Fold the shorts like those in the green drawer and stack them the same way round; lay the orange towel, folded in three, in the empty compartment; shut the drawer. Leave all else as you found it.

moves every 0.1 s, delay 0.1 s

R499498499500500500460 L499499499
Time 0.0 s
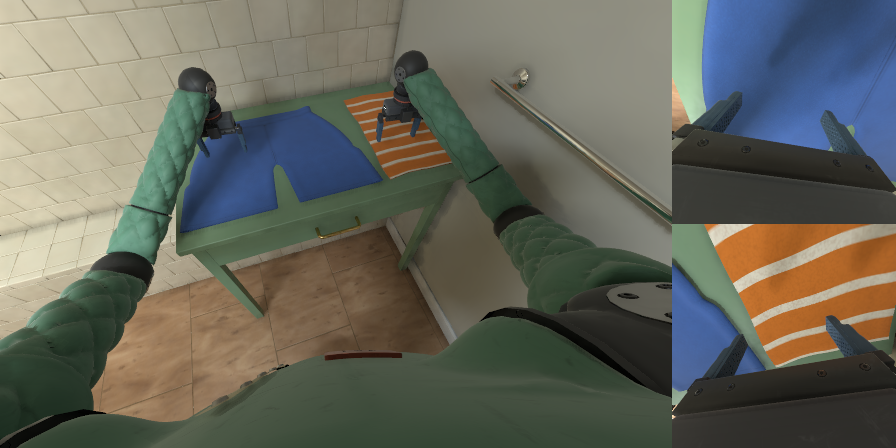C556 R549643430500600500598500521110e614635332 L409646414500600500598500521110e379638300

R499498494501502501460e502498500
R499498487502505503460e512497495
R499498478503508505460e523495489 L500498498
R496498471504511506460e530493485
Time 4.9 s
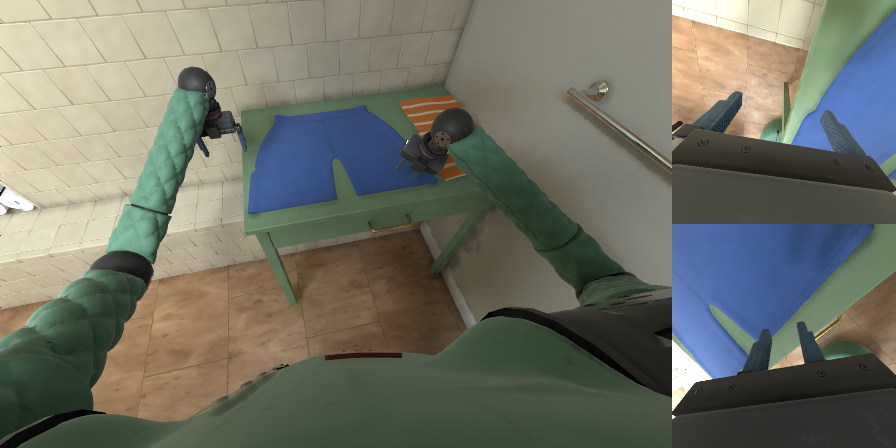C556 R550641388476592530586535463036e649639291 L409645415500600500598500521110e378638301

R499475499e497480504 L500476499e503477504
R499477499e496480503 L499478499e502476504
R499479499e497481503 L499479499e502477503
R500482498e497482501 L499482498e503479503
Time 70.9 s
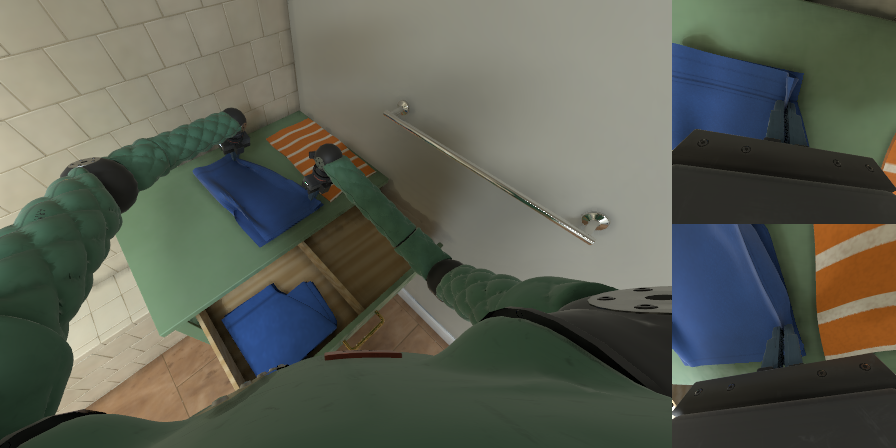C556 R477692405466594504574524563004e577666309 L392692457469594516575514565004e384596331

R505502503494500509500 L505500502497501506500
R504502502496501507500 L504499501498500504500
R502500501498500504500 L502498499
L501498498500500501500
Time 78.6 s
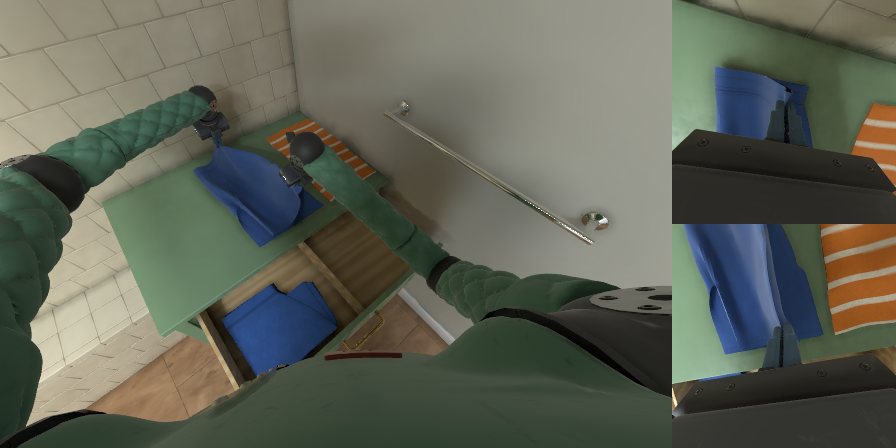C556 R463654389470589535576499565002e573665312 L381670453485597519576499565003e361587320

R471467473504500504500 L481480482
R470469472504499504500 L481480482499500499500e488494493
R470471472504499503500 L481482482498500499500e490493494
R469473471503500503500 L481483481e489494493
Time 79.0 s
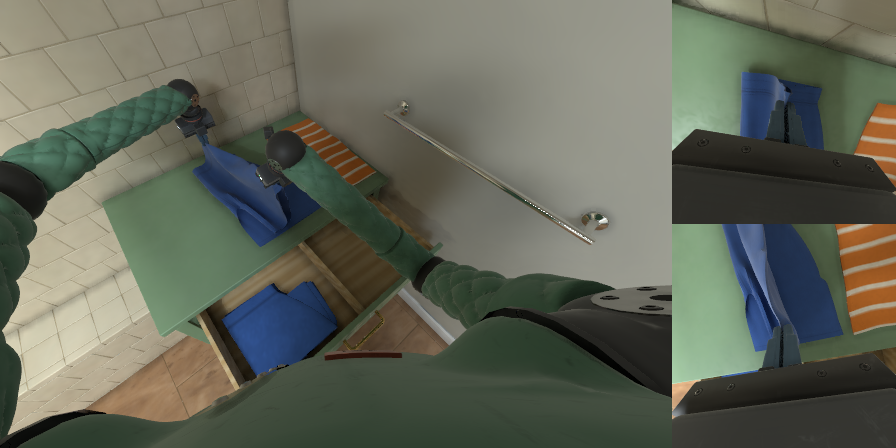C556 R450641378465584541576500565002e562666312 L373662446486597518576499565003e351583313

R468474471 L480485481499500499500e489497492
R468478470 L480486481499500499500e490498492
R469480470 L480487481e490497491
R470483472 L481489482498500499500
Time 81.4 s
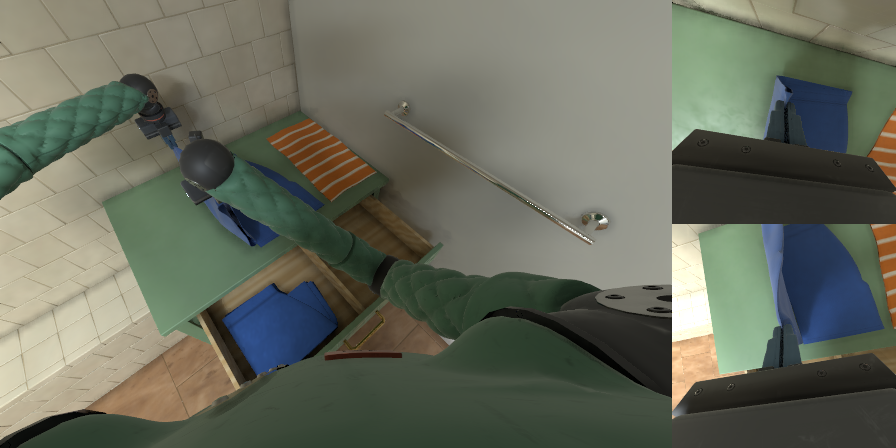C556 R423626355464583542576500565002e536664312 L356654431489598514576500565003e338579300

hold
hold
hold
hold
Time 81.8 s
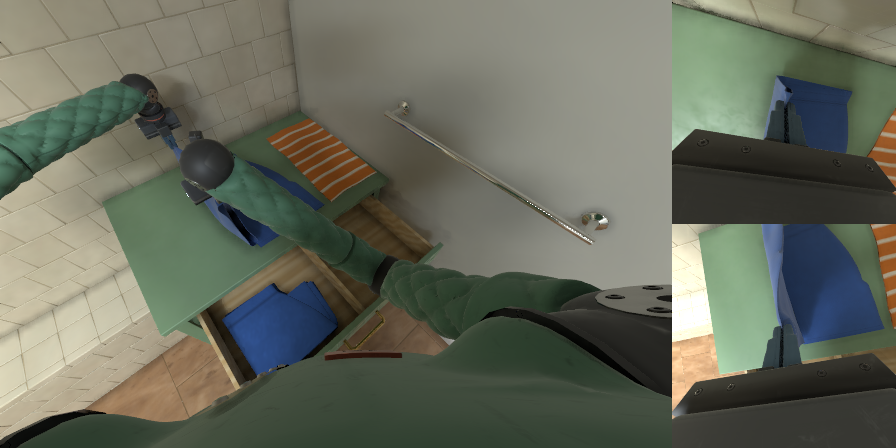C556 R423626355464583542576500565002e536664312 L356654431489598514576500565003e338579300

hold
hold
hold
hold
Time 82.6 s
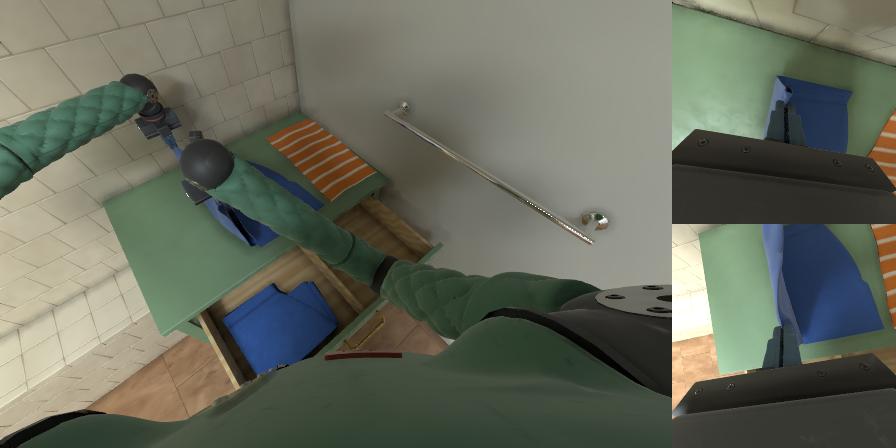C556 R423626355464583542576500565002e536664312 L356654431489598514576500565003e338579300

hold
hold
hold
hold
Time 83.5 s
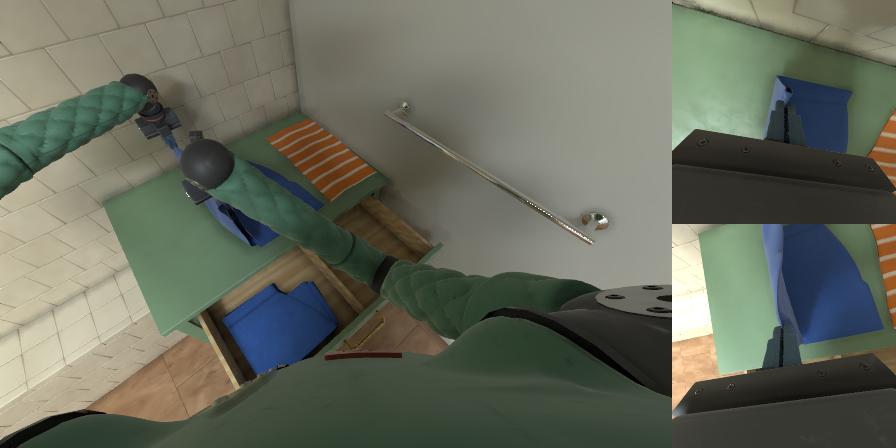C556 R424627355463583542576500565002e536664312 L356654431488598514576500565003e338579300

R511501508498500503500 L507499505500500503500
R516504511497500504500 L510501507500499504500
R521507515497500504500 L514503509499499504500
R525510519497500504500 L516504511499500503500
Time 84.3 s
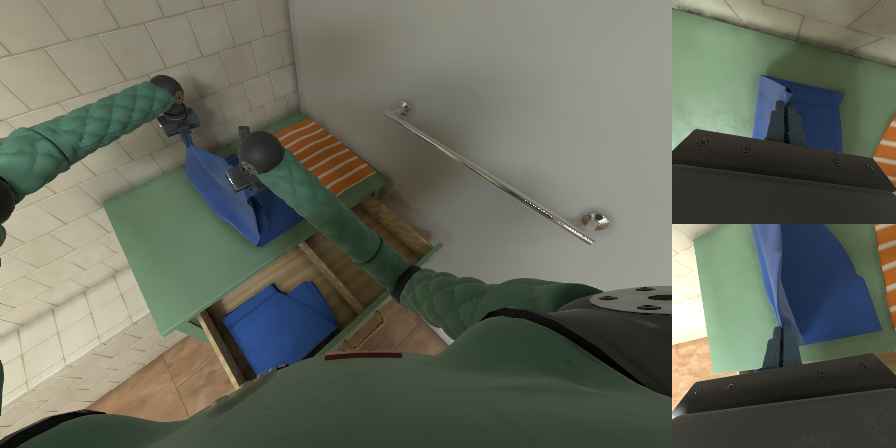C556 R441637370455582534575514565002e554669306 L366660441479597512575508565003e350581312

R529523523495500502500 L518511513500500504500
R529525523494499501500 L518514513499500503500
R529527523493499500500 L519515514499501503500
R528528523493499500500 L518515514500501504500
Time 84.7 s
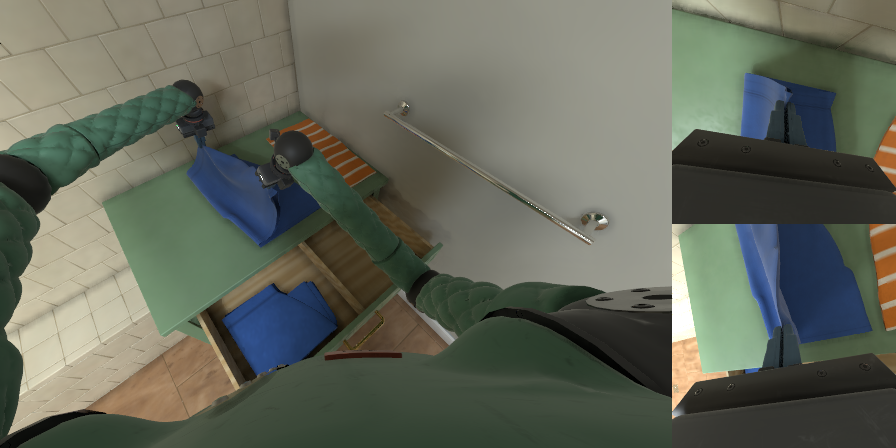C556 R453648380453584526574521564002e565670304 L374667447475596511575512565003e360584320

R528529522493499500500 L517515513500500504500
R527530521492499501500 L517515512500500504500
R526531519492499501500 L517516511500500504500
R524531518493498500500 L516516511500500503500
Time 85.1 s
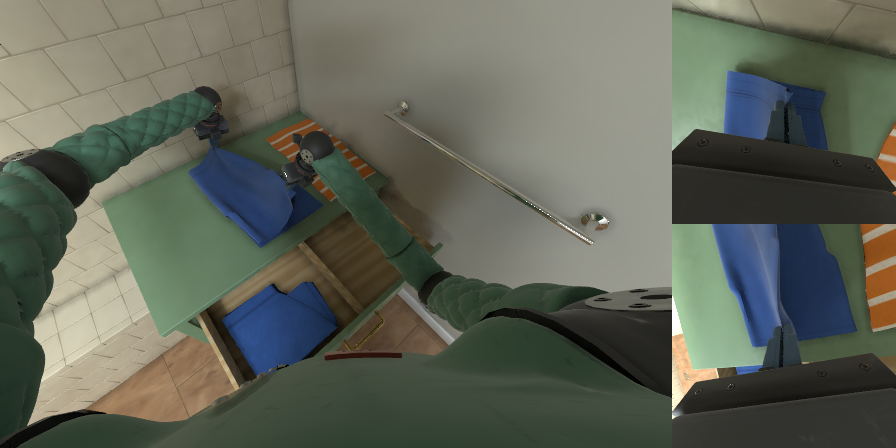C556 R462660389452586517573528562002e571670303 L379673452470595511575516564003e368587325

R523532518493498500500 L515517510500501503500
R521531517493498500500e504498505 L513517509500501504500
R519531514493498500500e501498505 L512516508500500504500e547510520
R517529513493498500500e500497506 L511514507500500504500
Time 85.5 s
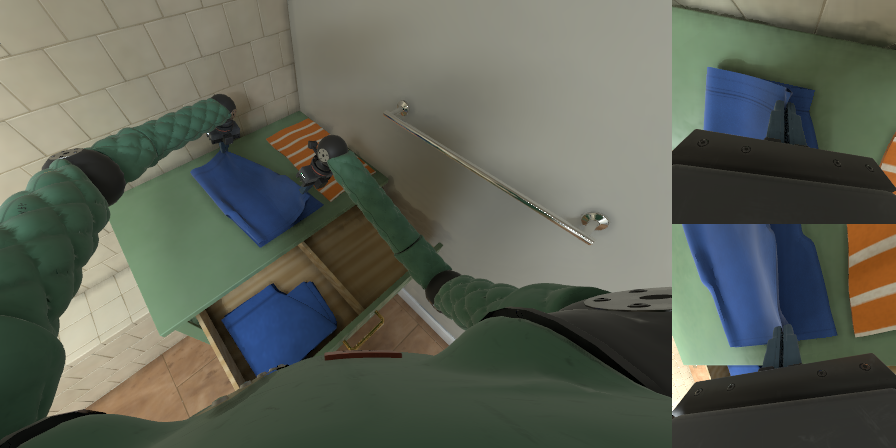C556 R471674396452588506571535561002e575669303 L385682457466594510574520564003e379591330

R514527511494498500500 L510512506500500504500
R512526509494498500500 L509513503499501503500
R510524507493498500500 L506512502499501503500
R508521505493498500500 L504511500500500503500
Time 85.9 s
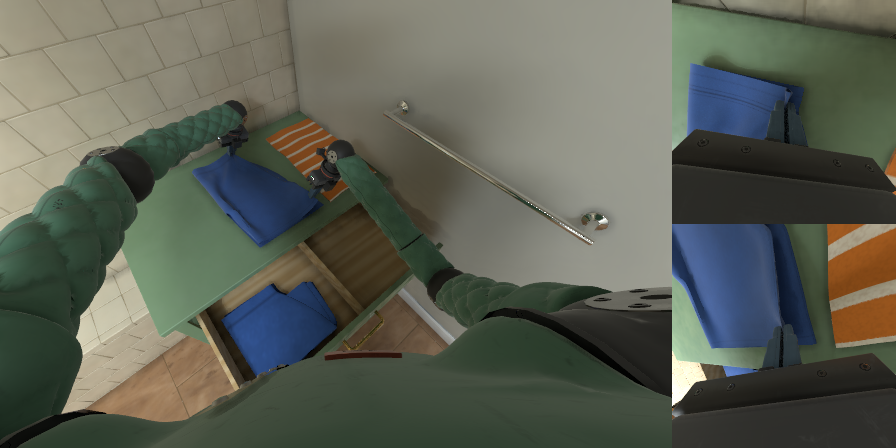C556 R477688402452587494569542560002e576668305 L388689460461592509574525563003e394595335

R504515502494498501500 L504507499500500503500
R502510500495498501500 L502503498500501503500
R501504499497499500500
L500498497500500501500
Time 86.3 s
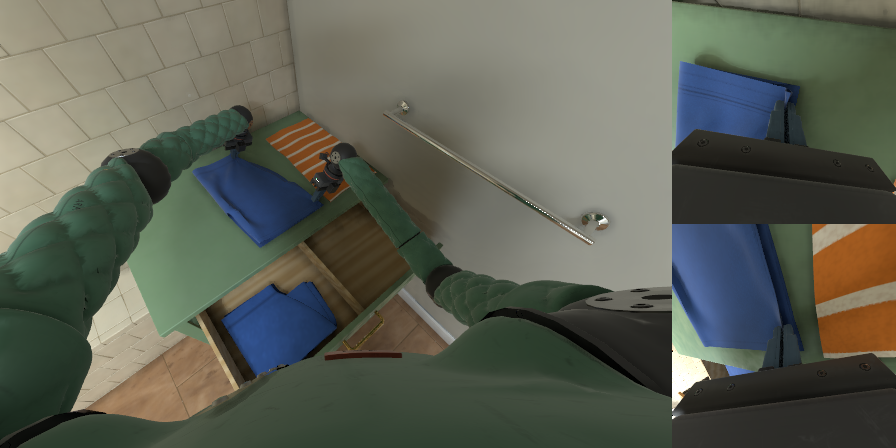C556 R479694402451586486567547558002e575668306 L390692461458590510573527563003e398596336

hold
hold
hold
hold
R499499500
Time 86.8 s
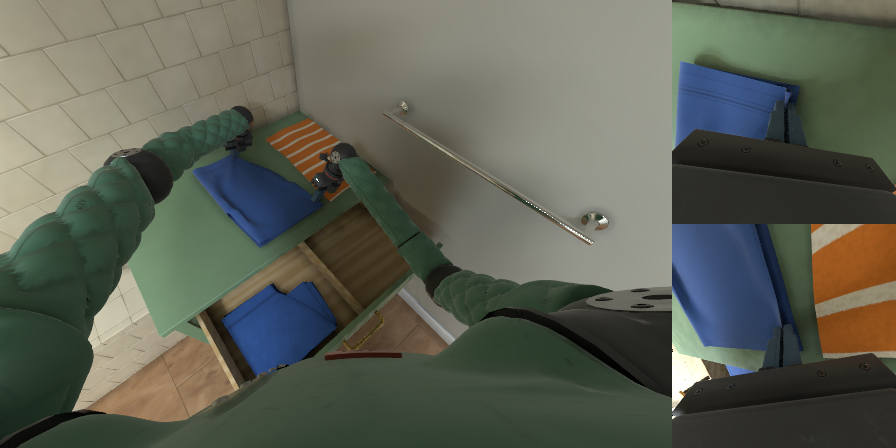C556 R479694402452586486567547558002e575668306 L390692461458590509573528563003e399596337

hold
hold
hold
R500498499500500500514 L500497496500500500514
R500497499500500500510 L501496497500500500509
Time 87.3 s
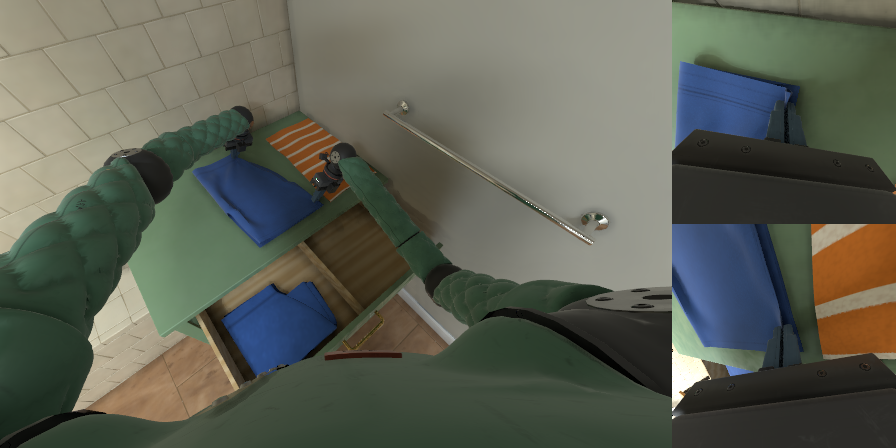C556 R478694403452586486567547558009e575668307 L390692461458590509573528563003e399596337

R501496499 L501495497
R502496499 L502494497
R503493500 L502491496
R504490500 L505488496500500499500
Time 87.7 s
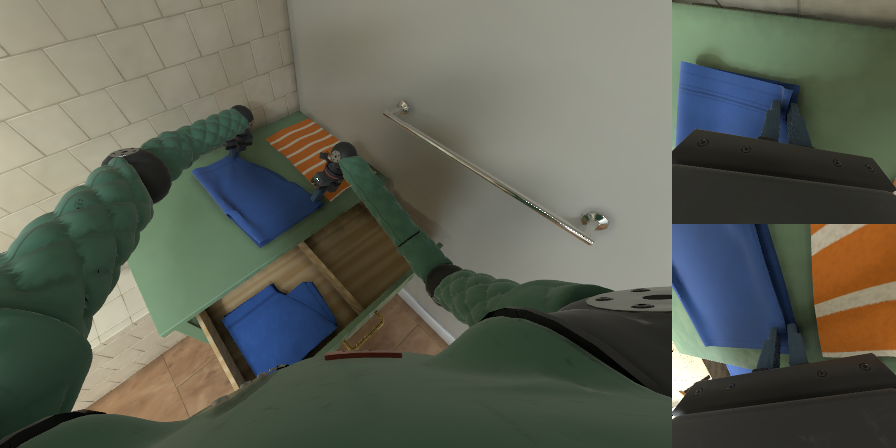C556 R479693403452586486567547558012e575667307 L390691461458590509573528563012e398596337

R505487502502500498500 L506485496500500497500
R504486503505500495500 L508484496501500496500
R502484505508501493500 L508482494501499494500
R500481506510501492500 L510480492501499491500
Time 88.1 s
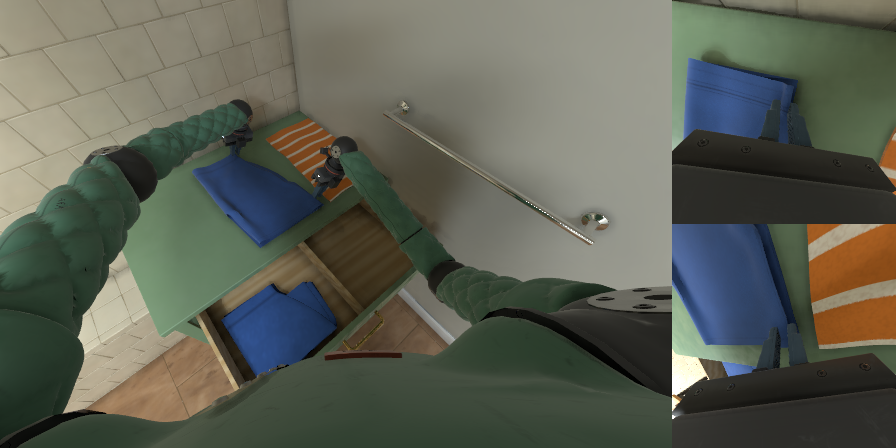C556 R481687404457590492570539560012e578666309 L393685460463592510574523563012e390593334

R498479507511501490500 L510479489501499490500e488494497
R496479507511500489500 L509479485501499490500
R492481507509500490500 L507481483500499491500
R488481507509500490500 L505483481500499490500
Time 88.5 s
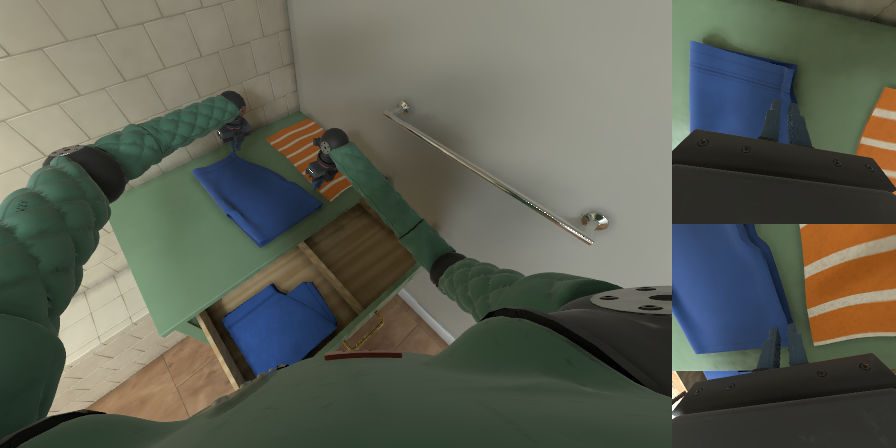C556 R480680408469595505574521564012e579663313 L397678455474596511575513565012e380590331

R486484506508500491500 L503487482500499492500
R488488504506500493500 L501490485500500494500
R493493502 L502494491499500496500
R499497500501500499500
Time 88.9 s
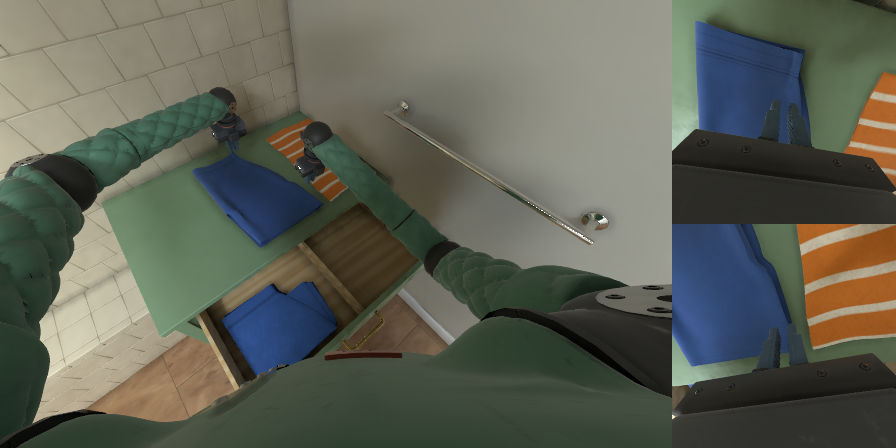C556 R475674410480597515576505565012e575659321 L398673449485598510576505565012e369590324

hold
hold
hold
hold
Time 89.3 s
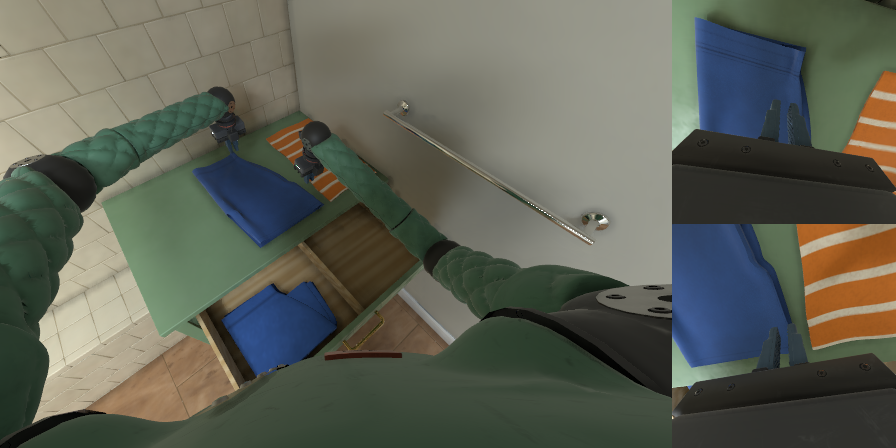C556 R474674410481597515576505565012e574659320 L398673449485598510576505565012e369590324

hold
R501498498
hold
hold
hold
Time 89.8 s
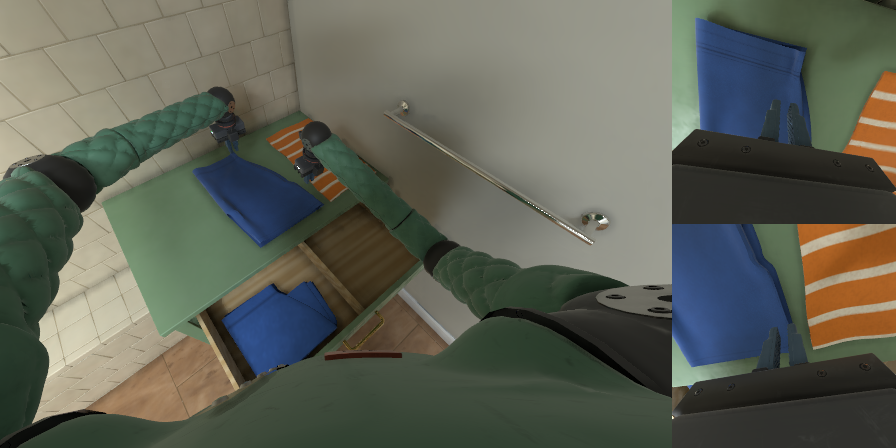C556 R475674410481597515576505565012e575659320 L398673449485598510576505565012e369590324

R499499501500497500540 L501498494500503500540
R497499502500492500540 L500498490500507500540
R495498502501488499540 L499498485499510500540
R494498502501486499540 L500498482498512500537
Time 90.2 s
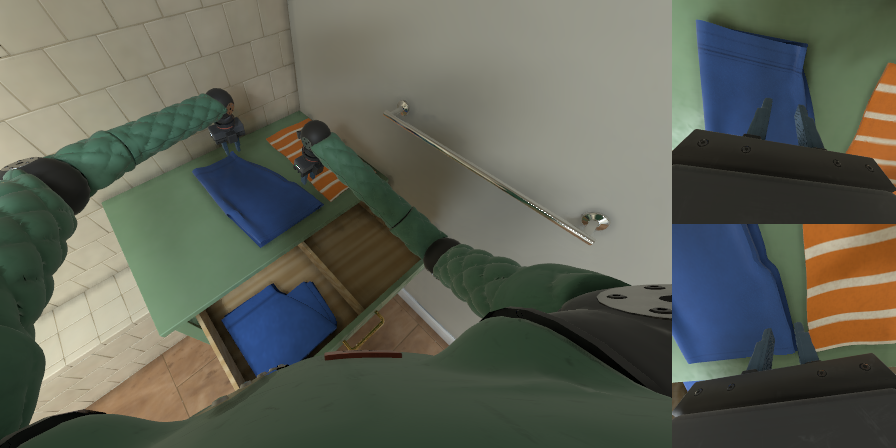C556 R473674411480597513570505571040e575658322 L398673446486598511580505560044e366590322

R494498504501485499520 L500499481498513500500
R494499504501484499500 L500499481498514500500e493500494
R494500504501484498500 L501499481498514499500e494500495
R494499505501484498500 L501498481498514499500e494501495
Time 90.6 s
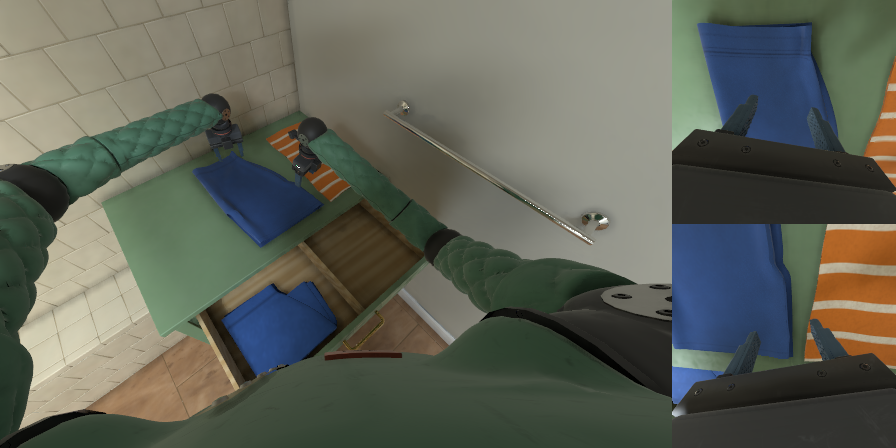C556 R471675413479597510552502585070e575654327 L398673438488599511590507543070e359589318

R493498505501484499500 L502499481498514499500
R493499504501484499500 L502499482498514500500
R493499504501484499500 L502498482498513500500
R494500504501484499500 L502499481498513499500
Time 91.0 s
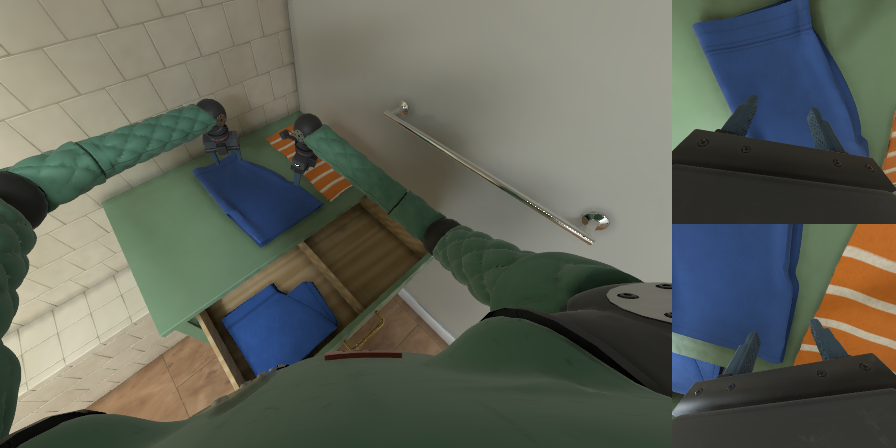C556 R467675415480598507530500595070e574650332 L398673431491599510597507522070e353588313

R493499505501484499500 L502499482498514499500
R493499505501484499500 L501499482498514500500
R493498505501484499500 L503499482498513500500
R493500504500484498500 L503499482498513500500e498500498
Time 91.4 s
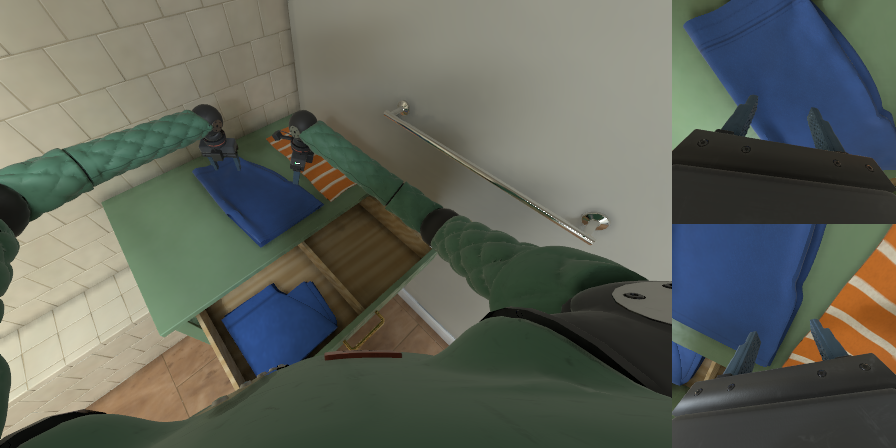C556 R463675418480598502503498600070e572644338 L399674422494599509600506500070e347588307

R492499505501485499500 L503499482498514499500e497499497
R493500504501486499500 L502499483499513499500
R497499503501491499500 L501500488499508500500
R499498500500497500500 L502498496
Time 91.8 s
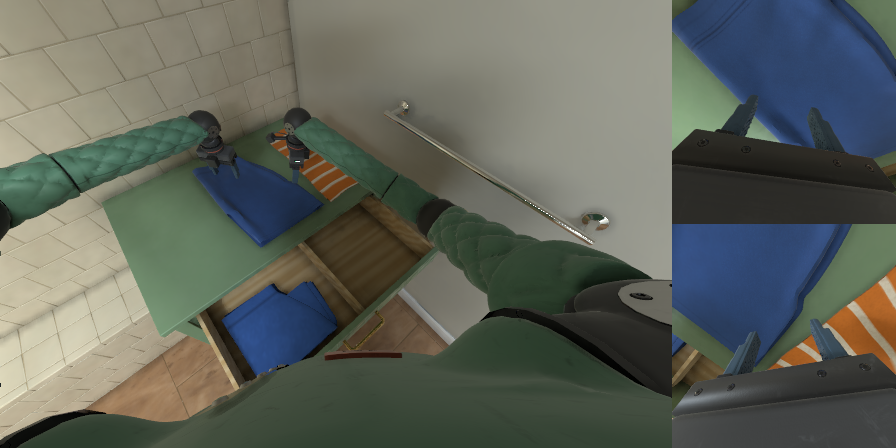C556 R460676420482598500484497599070e569641342 L399674416496600508598506483070e343587303

hold
hold
R497499502501494500500 L502499492499505500500
R493500504501487499500 L503500485499511500500
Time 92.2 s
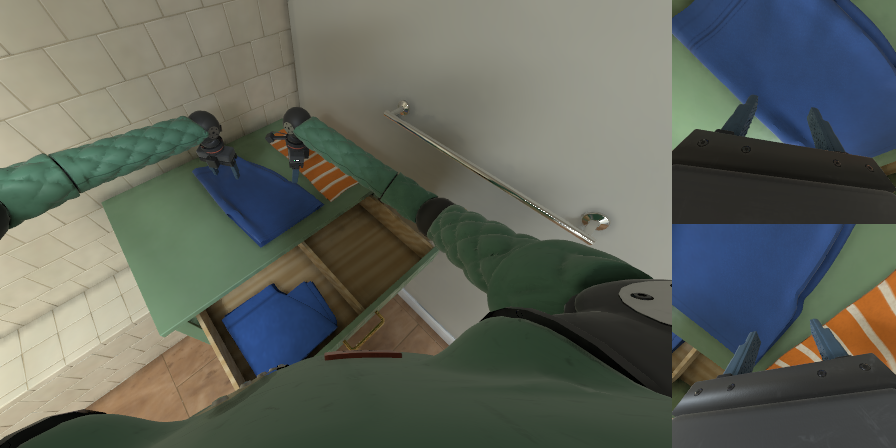C556 R459676420482598499480497598070e568640343 L400674415496600507598505479070e342587302

R492500505501484498500 L502500482499513499500
R492499506501484499500 L502500482498514499500
R492500506501484499500 L504500482498514500500
R493500506501484499500 L505500483498514500500
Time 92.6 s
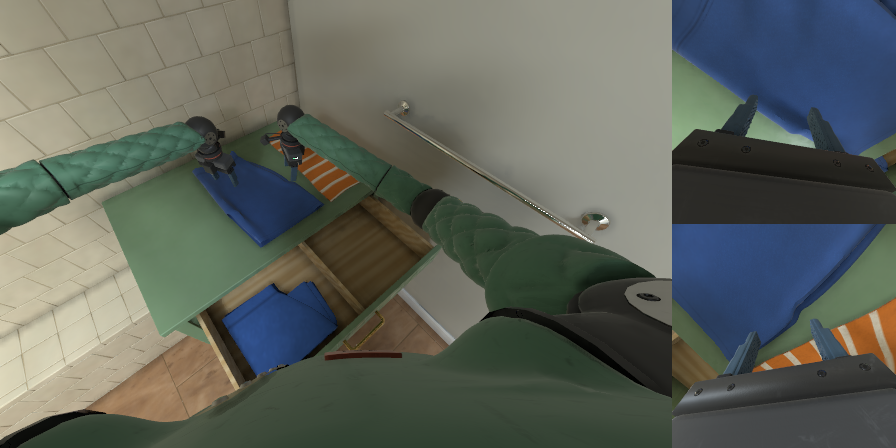C556 R456677423485599496457497590070e564635347 L401675408498600506591504460070e340586299

R493501505501484499500 L504500483498514500500
R492502506501485499500 L504501483498513500500e500500500
R491505506501484499500 L505505482498514500500e501501501
R491508506501484498500 L504508483498514499500
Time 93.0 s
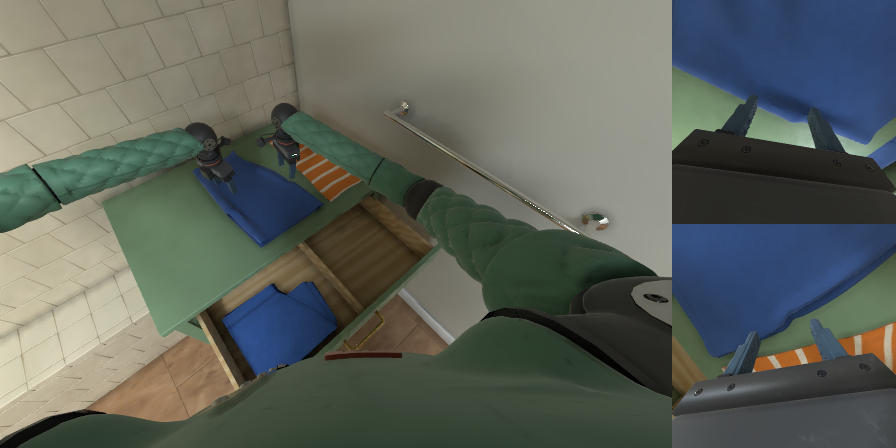C556 R452678425487599494439497579070e560632350 L402676401499600503582503444070e337586296

R491510506501484498500 L504512483498513499500
R491512506501485499500 L504513484498513500500
R493510506501487499500 L505511486499511500500
R495507504501490500500 L505507490499508500500
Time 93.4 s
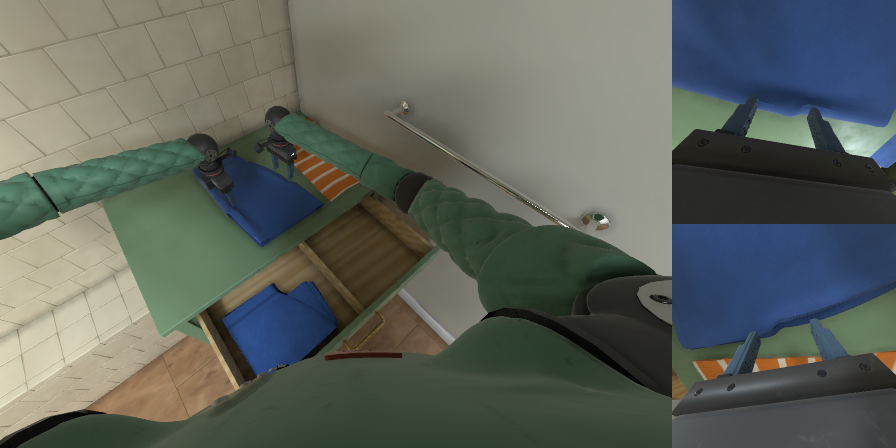C556 R448684429492599493422498563070e554628353 L404682395500600501569500428070e336587294

R498503501501495500500 L503503494499505500500
hold
hold
hold
R503503501498499501500 L497503496
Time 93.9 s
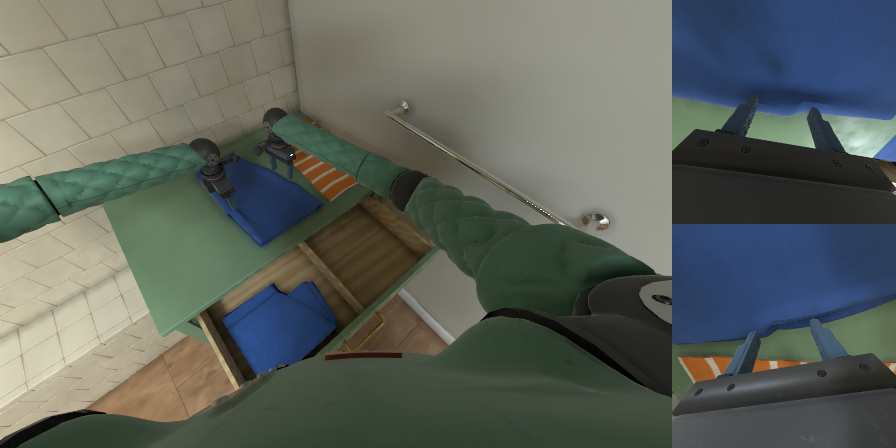C556 R447685429492599493418498558070e551627354 L404684393501600500565499424070e336588293

R506507504496497501500 L493507493
R506509504496496501500 L493510492
R504509502497497501500 L496510495
R503510500498498500500 L499511497
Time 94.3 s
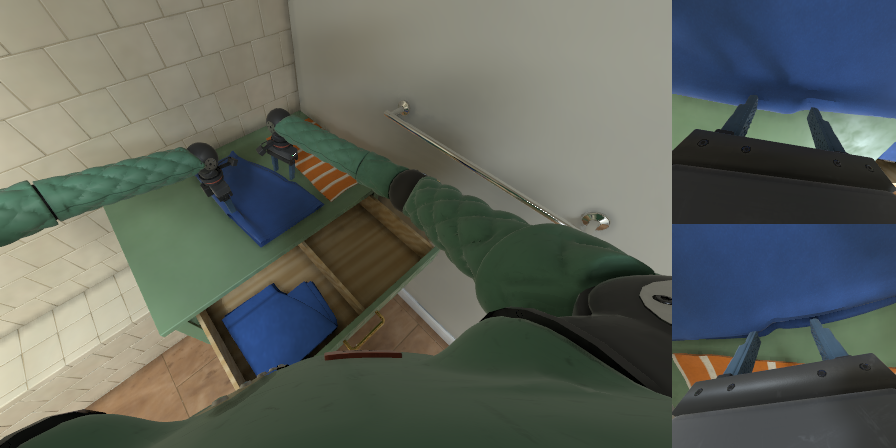C556 R448689431492599488416499554070e549626354 L402688391501600500565499424070e335589291

R503510500 L500511498
R501505499 L501507498
hold
hold
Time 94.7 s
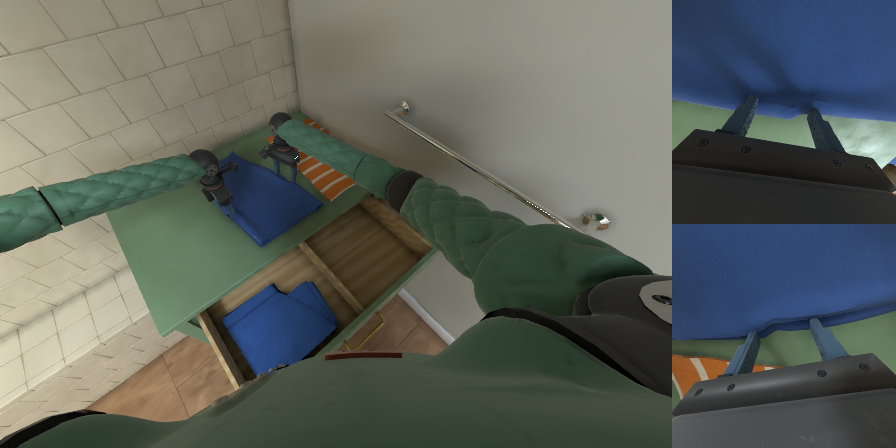C556 R449693431492599487415500553070e548627353 L401692390501600500565499424070e336591291

hold
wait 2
R502499500
hold
hold
